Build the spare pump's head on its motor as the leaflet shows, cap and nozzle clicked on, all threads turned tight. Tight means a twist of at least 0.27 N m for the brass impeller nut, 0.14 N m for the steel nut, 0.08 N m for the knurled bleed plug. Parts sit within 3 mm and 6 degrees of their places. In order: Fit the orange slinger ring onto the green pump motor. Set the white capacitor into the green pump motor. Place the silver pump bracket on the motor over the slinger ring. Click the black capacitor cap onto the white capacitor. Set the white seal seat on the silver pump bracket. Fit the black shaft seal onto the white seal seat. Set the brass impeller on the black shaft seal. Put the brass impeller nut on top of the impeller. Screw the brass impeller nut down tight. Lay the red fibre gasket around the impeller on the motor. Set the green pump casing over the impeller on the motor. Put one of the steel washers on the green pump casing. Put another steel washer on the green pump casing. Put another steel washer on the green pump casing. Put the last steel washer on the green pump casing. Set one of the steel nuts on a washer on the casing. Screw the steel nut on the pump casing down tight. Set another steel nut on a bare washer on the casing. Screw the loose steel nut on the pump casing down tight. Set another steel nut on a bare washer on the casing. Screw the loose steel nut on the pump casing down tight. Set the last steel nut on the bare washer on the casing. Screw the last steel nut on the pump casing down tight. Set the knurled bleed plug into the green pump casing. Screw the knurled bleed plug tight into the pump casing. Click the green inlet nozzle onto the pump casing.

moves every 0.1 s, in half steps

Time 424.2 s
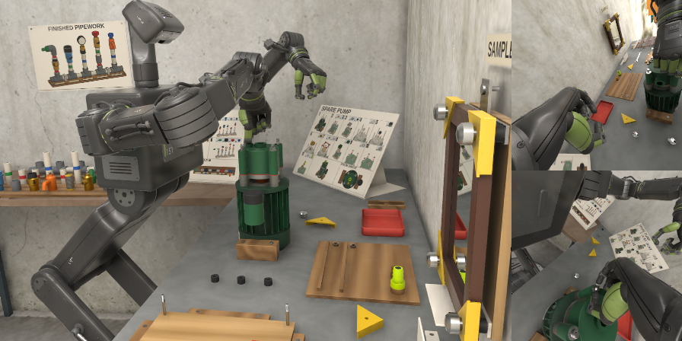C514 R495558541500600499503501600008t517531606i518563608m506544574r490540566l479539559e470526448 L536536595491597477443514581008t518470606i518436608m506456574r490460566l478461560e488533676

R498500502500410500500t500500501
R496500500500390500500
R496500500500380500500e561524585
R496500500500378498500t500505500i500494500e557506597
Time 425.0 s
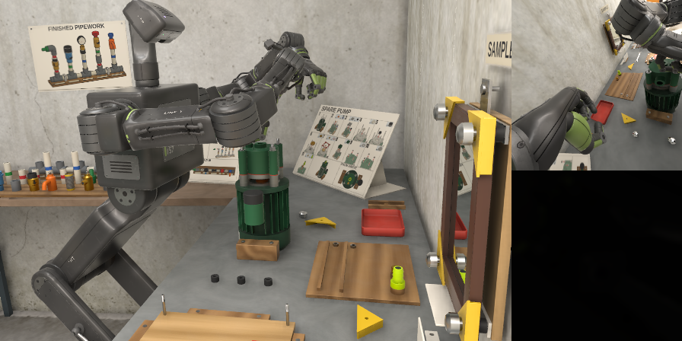C514 R494557542499600500402499520003t518534607i518559608m506544574r490540566l479539559e489532478 L537537595491597477443514581008t518470606i518436608m506456574r490460566l478461560e488533676

R498500496498558498500t500504497i501494496m500500497r500500497l500500498e484492457
R500498494498600498500t500506496i501492496
R502498494500618498500m500500497r500500497l501500497e451486403
R502498496500622500500t501506498m500500497r500500497
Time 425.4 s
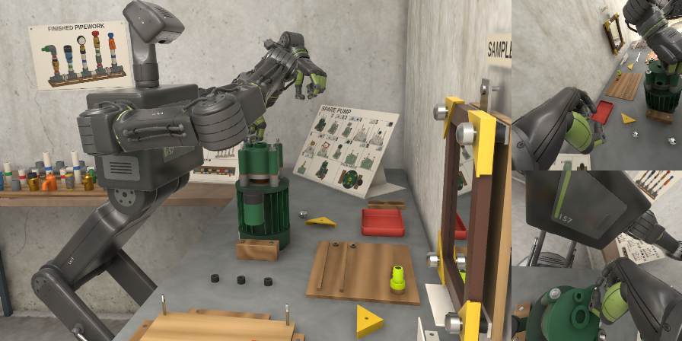C514 R494558541500600498430501572002t517534605i518558608m506544571r490540563l479539557e482531464 L537536595491597477443514581008t518470606i518436608m506456574r490460566l478461560e488533676

R500498494502622500500i502492496m500500497l501501497
R498498494502614500500m500500497r500500497e434456426
R498498496502594500500m500500497r500500497l500500498
R496498496502572500500m500500497l500500498
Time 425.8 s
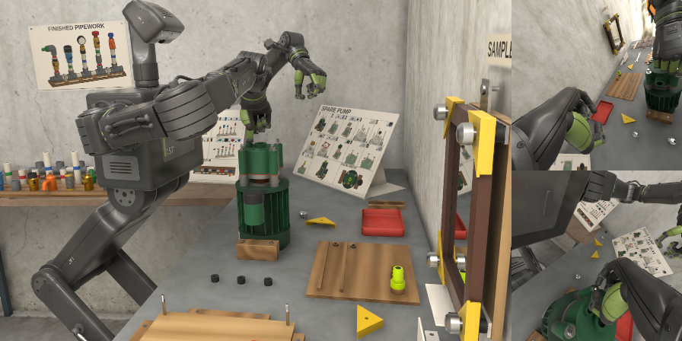C514 R495558541499600499510501600001t517535606i519558608m506544567r490540559l479540554e469523449 L537536595491597477443514581008t518470606i518436608m506456574r490460566l478461560e488533676

R496498496500564498500m500500497r500501497l500500498
R496498498500560498500
R496498498500560500500m500501497l500501498
R496498496502562500500
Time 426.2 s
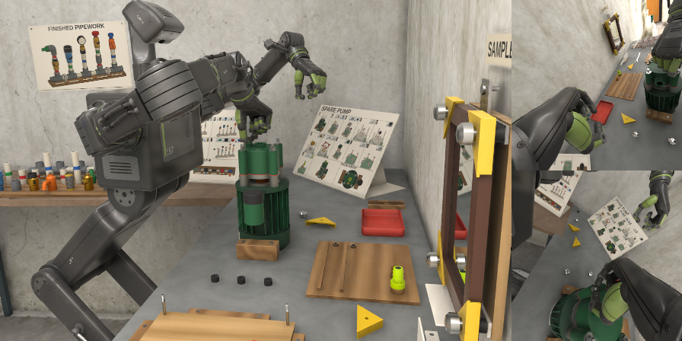C514 R495558540499600499552502585002t517534606i519558608m506544564r490541557l479540552e464514446 L537536595491597477443514581008t518470606i518436608m506456574r490460566l478461560e488533676

R494498498502562500500r500501499
R494498498500564498500
R494498498498576500500e496428542
R494498498500588500500t502506497r499501499l500501500
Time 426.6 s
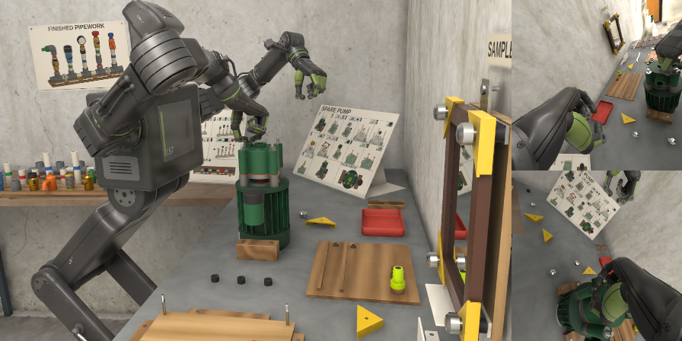C514 R495557540499600499588502548002t517534606i519558608m506545563r490542556l478541551e461502451 L537536595491597477443514581008t518470606i518436608m506456574r490460566l478461560e488533676

R494498500500600500500
R494498500500608498500
R494498500500616498500e513420625
R494498502498620500500
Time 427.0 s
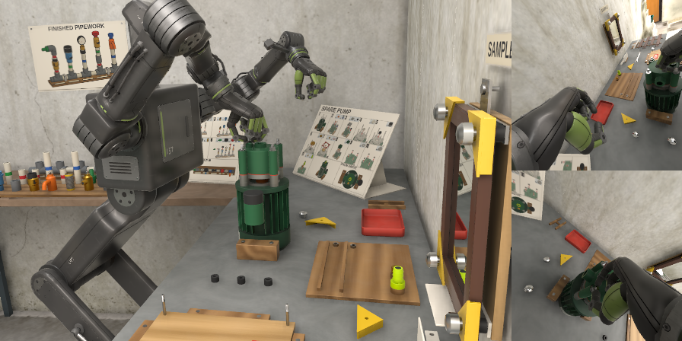C514 R494557539499600500595501470002t518534606i519558608m506545563r490542556l478542551e464486471 L536536595491597477443514581008t518470606i518436608m506456574r490460566l478461560e488533676

R494498502498622500500
R496498502500622498500
R496498502500594498500
R498498502498546500500e510504540
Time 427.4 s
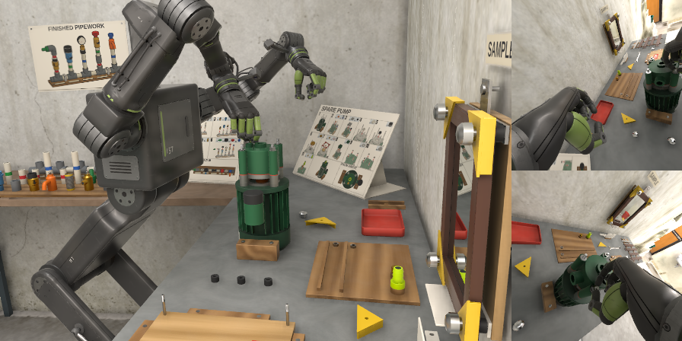C514 R493557540500600499549499413002t518535606i519558608m506545563r490542556l478542551e467480493 L536536595491597477443514581008t518470606i518436608m506456574r490460566l478461560e488533676

hold
hold
hold
R498498502500550500500e516510527
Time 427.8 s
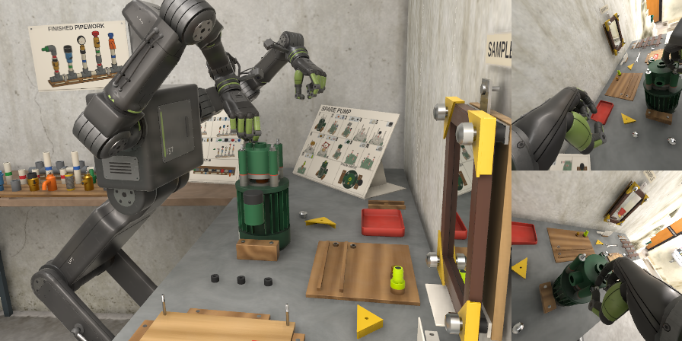C514 R493557540499600499545499410002t518535606i519558608m506545563r490542556l478542551e467481494 L536536595491597477443514581008t518470606i518436608m506456574r490460566l478461560e488533676

R498498502500592500500t501504498i500494496r500501500e530524540
R498498502500570500500t500502499i500498499r500501500
Rt499499500i500501500r500499500
Rt500496500i501503500r500499500
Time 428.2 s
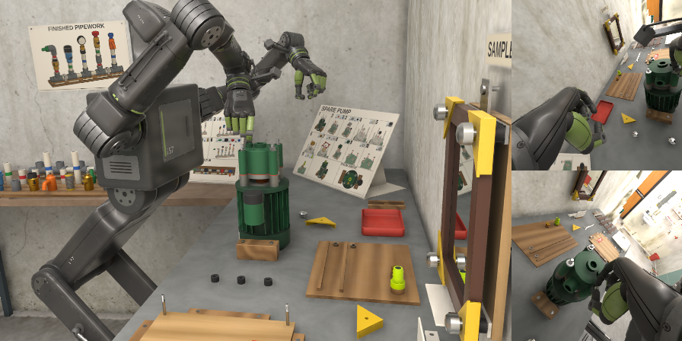C514 R493556540499600499506499400002t518535605i519559608m506545563r490543556l478542551e471483499 L537536595491597477443514581008t518470606i518436608m506456574r490460566l478461560e488533676

Rt500496501i500505500m500500501r500499501l500500501
Rt500498500m500500502r500500501l500499501
Rm500499504r500499503l501499502
Ri499501500m500499505r500499505l501499504
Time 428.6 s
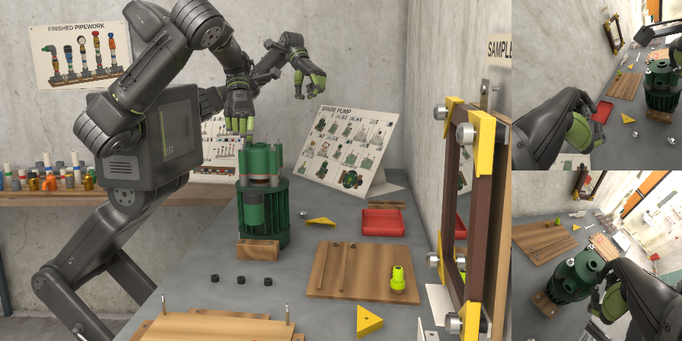C514 R493557540499600499506499400007t518532606i519563608m506544566r490541558l478541553e471484499 L536536595491597477443514581008t518470606i518436608m506456574r490460566l478461560e488533676

Rt499499501i499500500m500499507r500499505l501499505
R500500498500492500500m500500506r500499506l501499504
R500500498500452500500m500500505l501499504
R500500496500406500500m500500503r500500503
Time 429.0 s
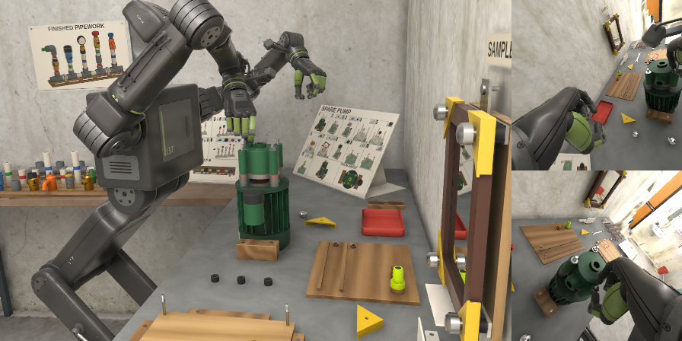C514 R493557540499600499529499404008t517531607i518563608m506543573r490540565l478539558e471483497 L536536595491597477443514581008t518470606i518436608m506456574r490460566l478461560e488533676

R502502494502384500500
R502500494502378500500m500500501r500500501
R502498498502380498500
R500498500500380498500e488542388
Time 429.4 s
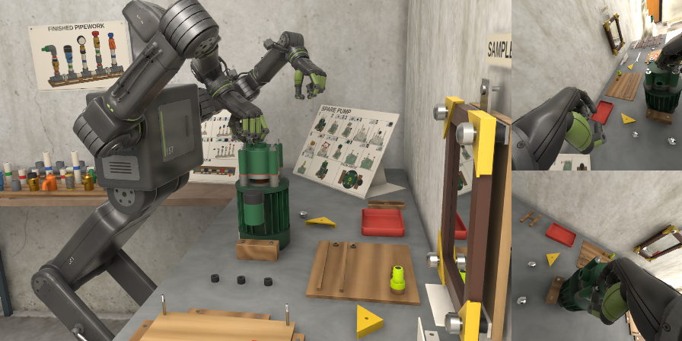C514 R494557540499600499593500462008t517531607i518563608m506543574r490540566l479539559e470488478 L536536595491597477443514581008t518470606i518436608m506456574r490460566l478461560e488533676

R500498500500384500500
R500498498500386500500
R502498498500392498500e479578401
R502498498500398498500
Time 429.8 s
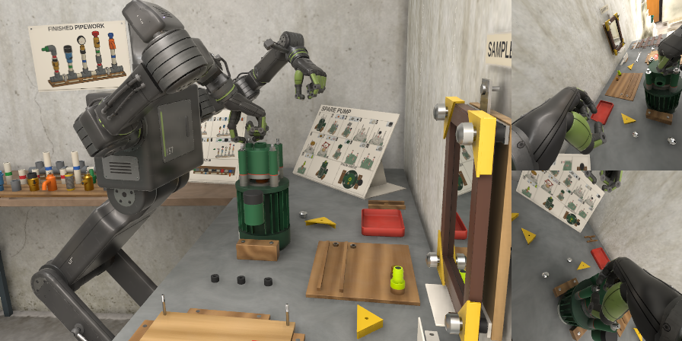C514 R494557540500600498590501543008t517531607i518563608m506543574r490540566l479539559e465502455 L536536595491597477443514581008t518470606i518436608m506456574r490460566l478461560e488533676

R502498500500410500500
R500498500502424500500
R500500500502436500500
R500500500500440500500
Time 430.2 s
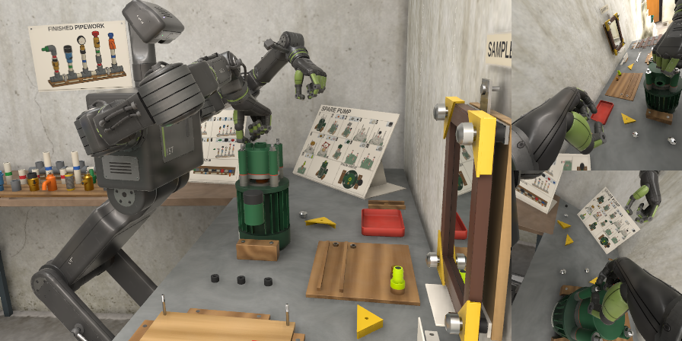C514 R495558540499600499555501584008t517531607i518563608m506543574r490540566l479539559e464515446 L536536595491597477443514581008t518470606i518436608m506456574r490460566l478461560e488533676

R498498500500440500500
R498498498500440500500e518538505
R498498498500440500500
R498500500500440498500
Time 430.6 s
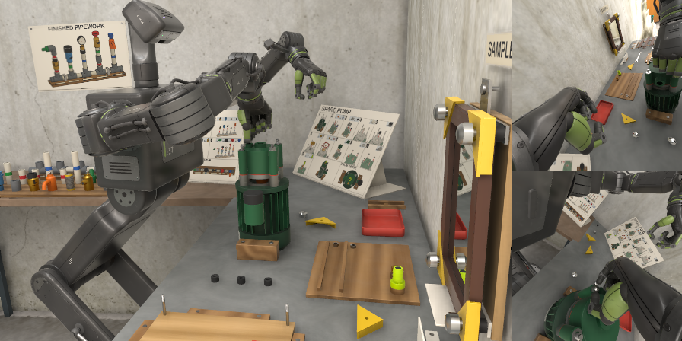C514 R495558540499600499513501599008t517531607i518563608m506543574r490540566l479539559e468524447 L536536595491597477443514581008t518470606i518436608m506456574r490460566l478461560e488533676

R498500500500428498500
R498500500498404500500e551534553
R498500502498388500500
R496500502500380500500
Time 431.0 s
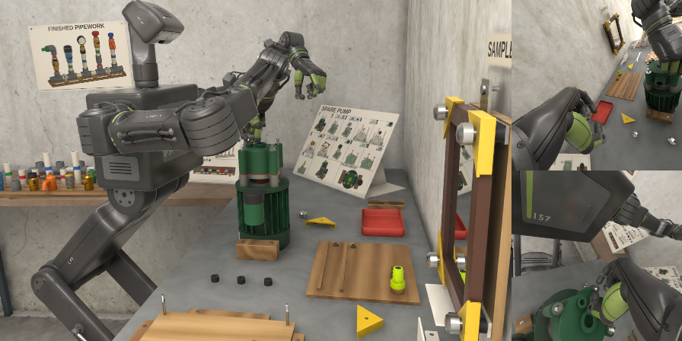C514 R494557541500600499444501583008t518531607i518563608m506543574r490540566l479539559e478531458 L536536595491597477443514581008t518470606i518436608m506456574r490460566l478461560e488533676

R496502502500378500500t500505500i500495500e553508593
R496500500500378500500e546486600
R494498498500400498500i500495500
R496498498500448498500t500501500i501495500
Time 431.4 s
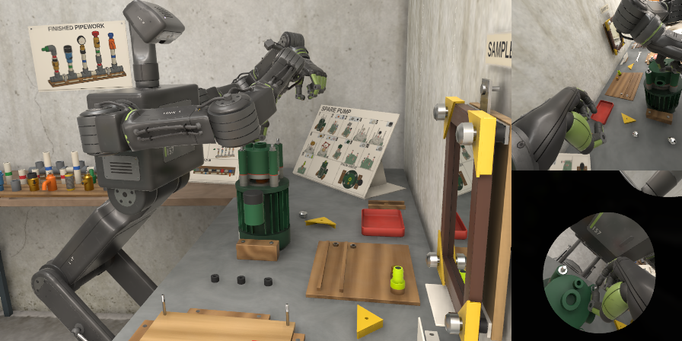C514 R494557542499600500402499520002t518534607i518559609m506543574r490540566l479539559e488532476 L537537595491597477443514581008t518470606i518436608m506456574r490460566l478461560e488533676

R498498498498508498500t500500498i501497498
R498500496498568500500t500503497i501495497m500500497r500501498l500500498e479496445
R500500496500606500500t501505497i501495496r500500497
R502498496500620500500t501506497i501495497m500500497l501500497
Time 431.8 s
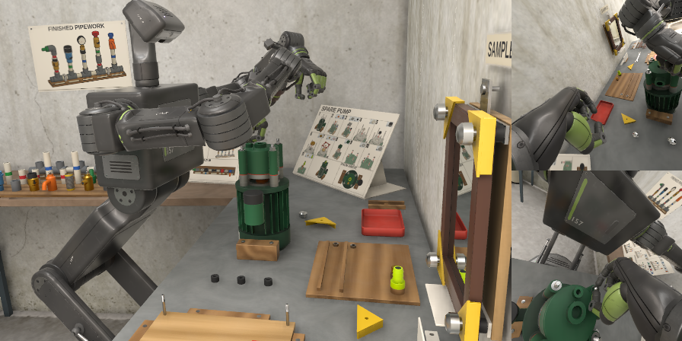C514 R494558541500600499425500567002t517534605i519558608m506544571r490540564l478539558e484531468 L536536595491597477443514581008t518470606i518436608m506456574r490460566l478461560e488533676

R502500496500622500500i501494497m500500497r500500497e441478407
R500498496500624500500t501507497i501492496m500500497r500500497l501501498
R498498496500610498500m500500497l500500498
R498498496502588498500m500500497r500500497l500500498
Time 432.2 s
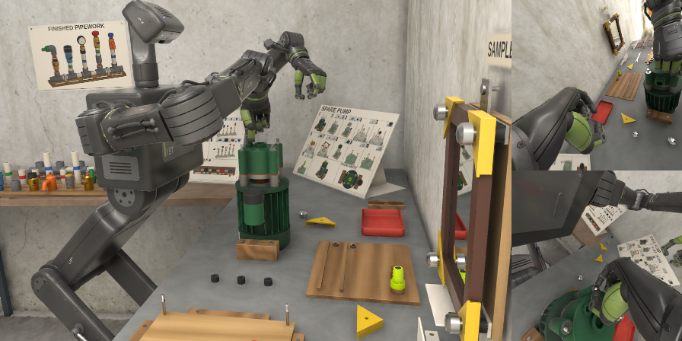C514 R495558541500600498500502600001t517535606i518558608m507544568r490540561l479540555e472525450 L536536595491597477443514581008t518470606i518436608m506456574r490460566l478461560e488533676

R498498496502568500500m500500497l500500498
R498498498502562500500e467454482
R498498498500562500500m500500497r500501498l500501498
R496498498500560498500
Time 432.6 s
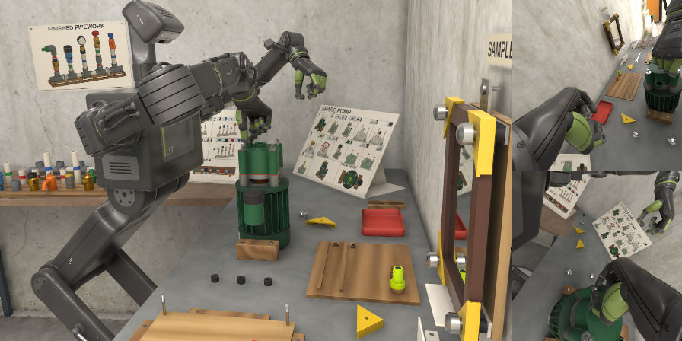C514 R495558540499600498545502589001t517534606i518558608m507544565r490540558l479540553e464516446 L536536595491597477443514581008t518470606i518436608m506456574r490460566l478461560e488533676

R496498498500560498500
R496498498502560500500m500501499r500501498l500501499
R496498498500566500500
R496498498500578500500
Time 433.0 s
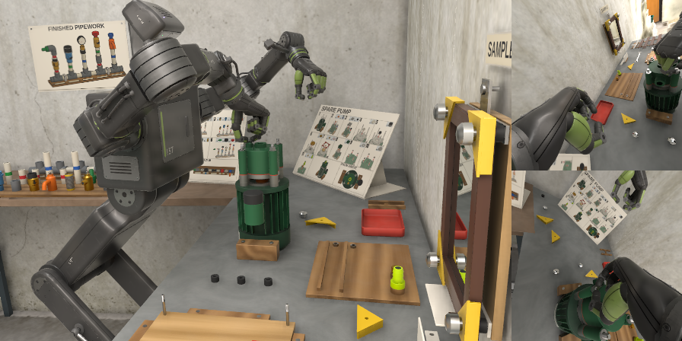C514 R495558540500600499581501559002t517535606i518558608m507544563r490541556l478542552e461505449 L537536595491597477443514581008t518470606i518436608m506456574r490460566l478461560e488533676

R496498498500590500500r499501499e505422564
R494498498500600500500
R494498498500610500500e514418611
R494498500500616500500
